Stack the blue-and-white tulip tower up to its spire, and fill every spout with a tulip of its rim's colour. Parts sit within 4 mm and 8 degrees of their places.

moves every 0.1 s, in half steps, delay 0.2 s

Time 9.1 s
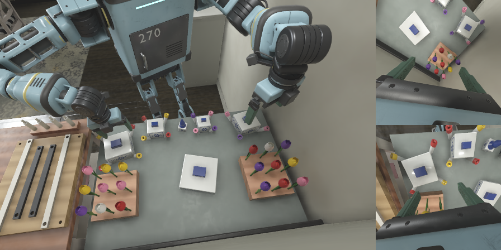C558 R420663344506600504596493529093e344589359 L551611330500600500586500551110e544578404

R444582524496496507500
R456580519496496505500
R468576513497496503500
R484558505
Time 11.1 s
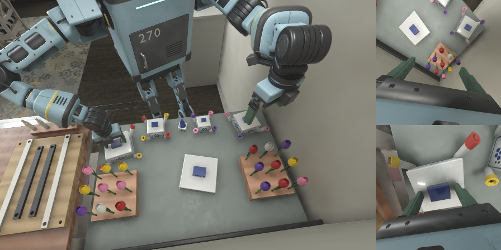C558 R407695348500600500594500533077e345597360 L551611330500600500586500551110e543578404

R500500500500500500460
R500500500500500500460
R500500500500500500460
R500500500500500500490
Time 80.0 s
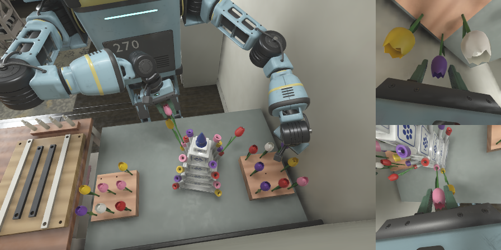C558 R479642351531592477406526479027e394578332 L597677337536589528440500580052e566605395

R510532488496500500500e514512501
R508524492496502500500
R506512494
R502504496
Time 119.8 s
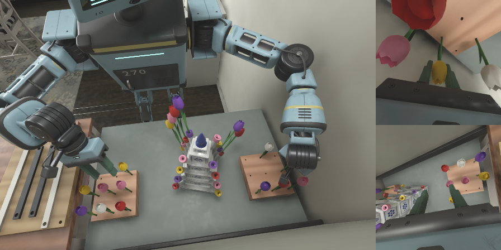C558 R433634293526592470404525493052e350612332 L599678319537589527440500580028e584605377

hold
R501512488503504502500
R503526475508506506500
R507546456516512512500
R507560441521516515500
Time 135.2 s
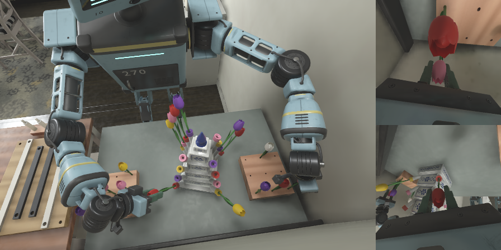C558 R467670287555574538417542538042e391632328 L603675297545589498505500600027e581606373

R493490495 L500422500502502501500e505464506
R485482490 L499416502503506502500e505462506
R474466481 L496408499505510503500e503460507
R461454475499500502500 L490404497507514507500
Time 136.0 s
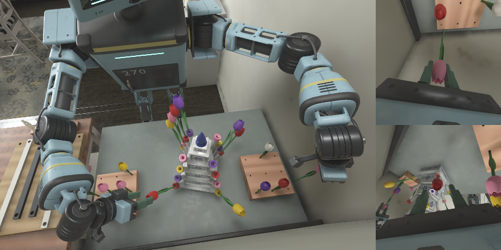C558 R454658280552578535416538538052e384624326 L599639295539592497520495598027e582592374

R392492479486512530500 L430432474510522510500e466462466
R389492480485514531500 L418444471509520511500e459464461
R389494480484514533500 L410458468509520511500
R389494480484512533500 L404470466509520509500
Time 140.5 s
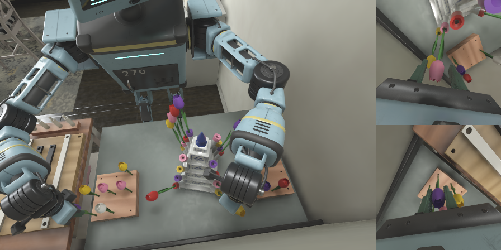C558 R401660272501600501416501555027e354615331 L533652280516599505568486572053e554597349

R504396498509500487500e508432489 L514444505497492498500
R506396495512500487500e511412491 L538466512496484499500
R511396488512502487500e524414490 L569498520494476498500e548494532
R519402484510502485500e540424489 L589522527492472497500e563504540
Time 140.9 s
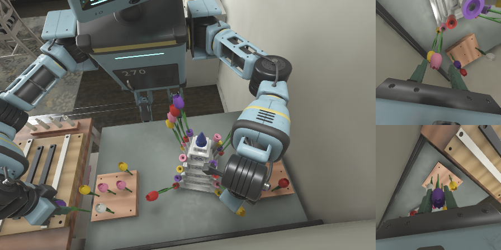C558 R402638272509599506416504555027e355602329 L534641280517599504565486575053e556592350

R534418480510500485500e558442485 L600534529491470496500e564514548
R551440480512500484500 L600538529491468496500e560518547
R576474490512500484500 L600542529491468496500e556522550
R594500503512502484500 L597540530491468496500e550520548
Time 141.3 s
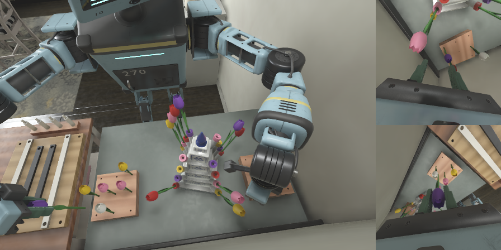C558 R408619268520597515417509555027e367589326 L553646286518598501547490588053e569594360

R600518518510502485500 L595544529491468496500e542518545
R601524528510500485500 L586548527491468496500
R599528534510500485500 L570556523492470494500
R598532535510500485500 L547560514493474495500
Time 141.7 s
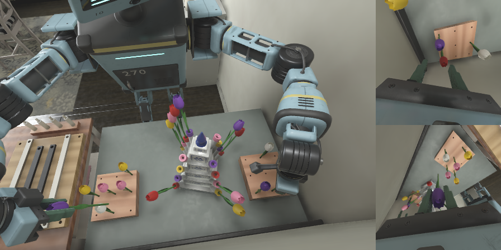C558 R427619270531592523419513557027e378591324 L574655292521598499525495597053e579598369

R596530537509500484500 L527550507495480497500
R595530536510502485500 L513534502496488499500
R588532536509502487500 L503516500496494499500
R577536533507500490500 L500504500498498499500
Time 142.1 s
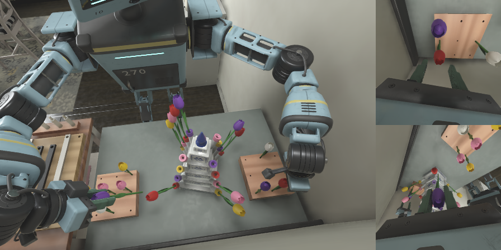C558 R448626278541586529420518558027e384599323 L583666295524597499507499600053e581603372

R559536527505500493500
R540534519
R522524511500500497500
R510514507
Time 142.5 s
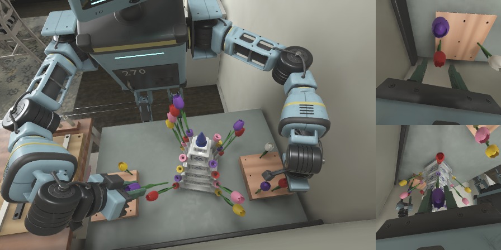C558 R463633284546582534422520559027e388605323 L583667295524597498505500600053e581603372

R503506502
R500502500
hold
hold
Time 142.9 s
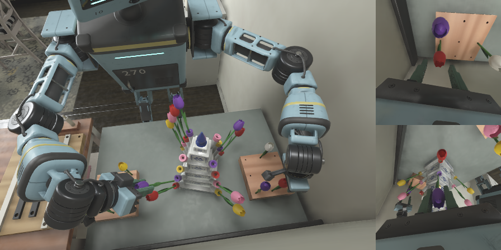C558 R466636285547582533422521559027e388606323 L583667295524597498506500600053e581603372

R499504502503500500500 L502506501
R500508503504498498500 L503516502
R504516508505498496500 L504526501
R507520510507498497500 L504534501502500501500
R509524511 L504536501
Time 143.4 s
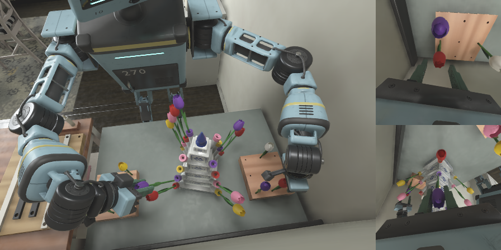C558 R466637286547581535422520559027e388608323 L583670295524597498506500600053e581605372

R512524511 L502534501
R515530513 L500526500
R518534516 L500518500500500500474
R521534515
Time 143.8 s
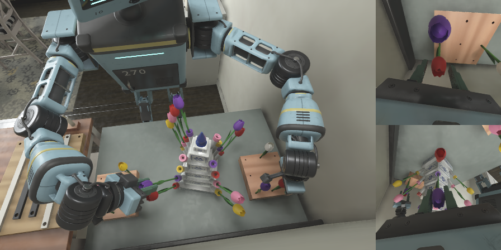C558 R468642288548579537422519559027e389611323 L584677296524597499506500600053e580608371

R520530514
R515522510
R507512507
R502506504 L500500503500500500497
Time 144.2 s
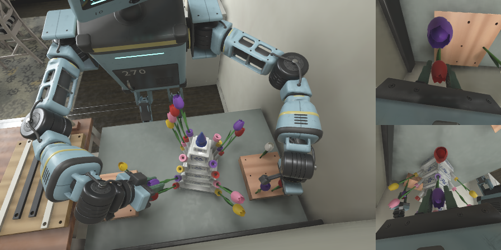C558 R472649291548579538422519559027e390615324 L584679295524597499506500600029e580608371

hold
hold
hold
R500498500500500500525 L500488500e500488497
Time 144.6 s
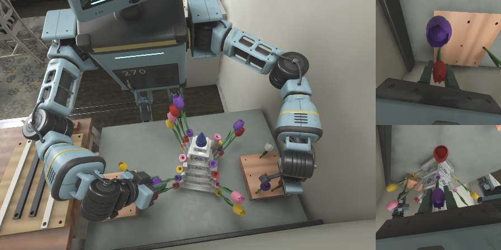C558 R473650292548580537422519559027e390615324 L584678295524597498506501600027e580608372

L500472500
L500450500
L499434502
R495492497 L499418502502504501500
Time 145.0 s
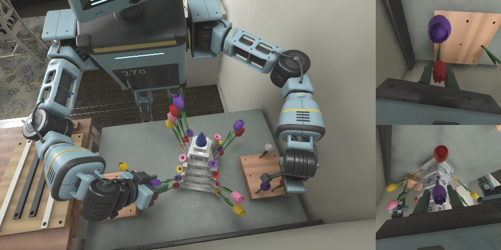C558 R473650292548580537421519559052e390615324 L584673295524597499506500600027e581605372

R490482490 L499410502502510504500
R478466482 L496402499503520507500e504458505
R467454477499500502500 L494398498506526509500e497454500
R450454477497502505500 L491394499506530512500
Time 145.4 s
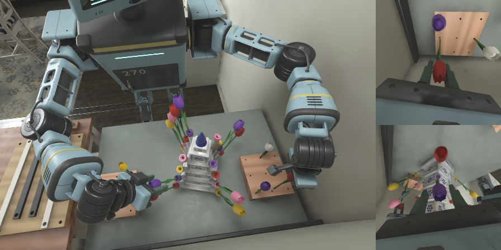C558 R470646290548580537421519559052e390613323 L584654295521598498514499599027e582598374

R435464481494504508500 L485392497505534513500
R418490491492508514500 L479400495506534512500
R406508497490512517500 L471402492506534512500
R397522503489512522500 L464412492506536512500
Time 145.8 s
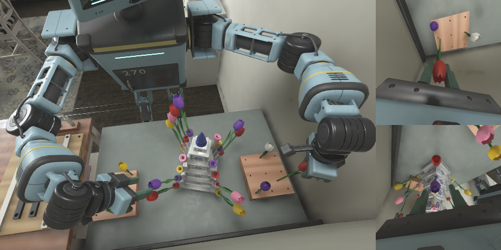C558 R457639286544584532422517561052e380608323 L581631295512599498537498593027e580590372

R392528506488512523500 L457420489505536513500
R394528508488514523500 L444436485505536513500
R394528508488514523500 L434450482505536513500
R392528506487512525500 L420466477506534512500
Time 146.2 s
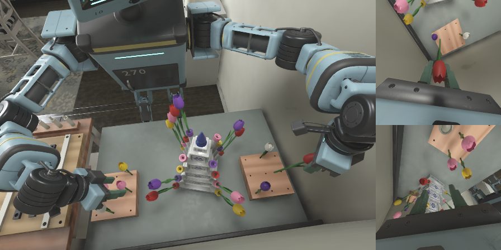C558 R435645287532592521427510567052e361608327 L571614292501600500560499580027e573583366

R395530506487512525500 L411484473506532512500
R398534506487514525500 L402498469506534512500e444488458
R405540506490514525500 L397508468506532512500e446492459
R425546505489512522500 L401516473505528511500e448502463
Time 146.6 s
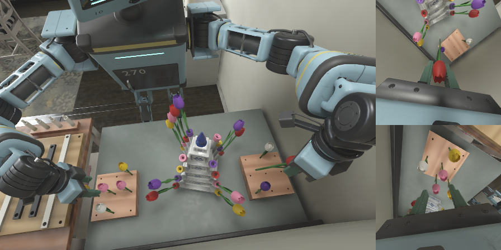C558 R412651288516598509433505574052e346607335 L553610287493600505579502562027e562580357

R446556503490510520500 L411528480503524510500
R470544501491508516500 L433530491503518507500
R487532501495506511500 L457532501502510504500
R497518500 L478526507500504503500
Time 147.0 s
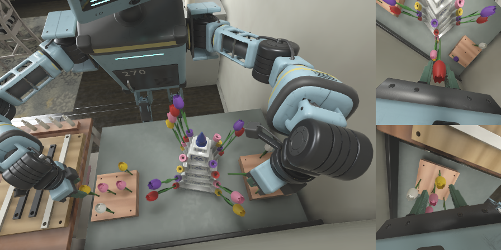C558 R399662289502600501439501579052e339609339 L534615283488599510588506547027e553582350

L491516506
hold
hold
hold
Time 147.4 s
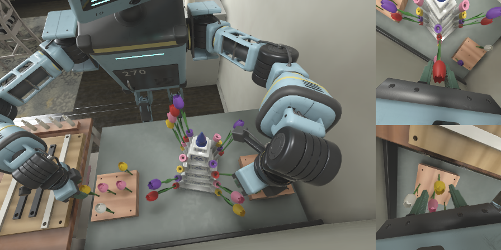C558 R399664289500600500440500580052e340610339 L530618284487599511589507545027e555584351

R500506500 L500504500
R499516502 L498510499502500501500
R496528502 L494518498
R497536500 L490524500503500502500
R499540502 L490528503504500501500
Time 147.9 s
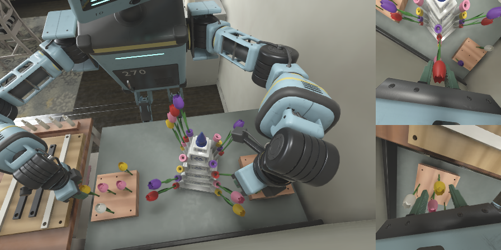C558 R399666289500600500440500580052e340611339 L530620284486598511589507545027e554585350

R500536500 L493530507504500501500
R499528502e502504501 L491536509503502502500
R500518500500502500474 L493538510505502503500
L493540510505500503500
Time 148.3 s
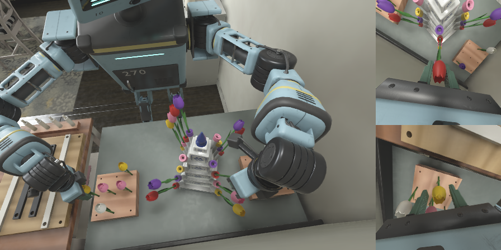C558 R398674289500600500440500580052e340614339 L528626285485598514589507545027e555589350

L491540509505500503500
L494528505
L498514503502500501500
L499506502
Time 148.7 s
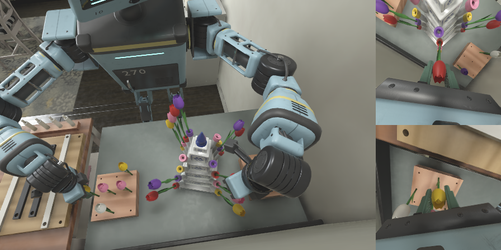C558 R399676289500600500440500580028e340614339 L526634287483597517589507545027e557594350

L499502502
hold
hold
R500488500 L500500500500500500525
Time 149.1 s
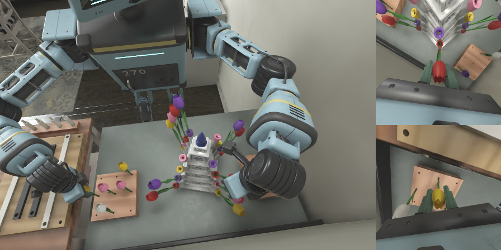C558 R399676289500600500440500580026e340614339 L526636287483597518589508545027e557594351

R500474500
R500452500
R500436500 L500498500
R501422498501500498500 L501488498
